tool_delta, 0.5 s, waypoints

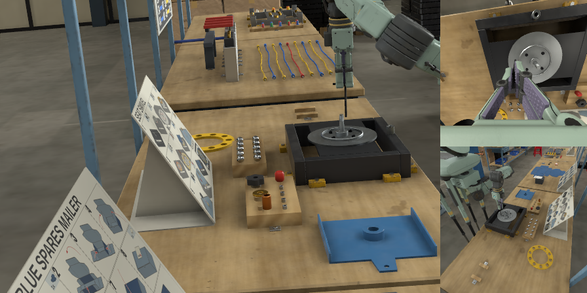R 297 414 1850, 2 100 4, -13 4 -99, 3. Base. Camera 614, -3 29 96, 100 9 0

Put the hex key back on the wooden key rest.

R453312543498498489497
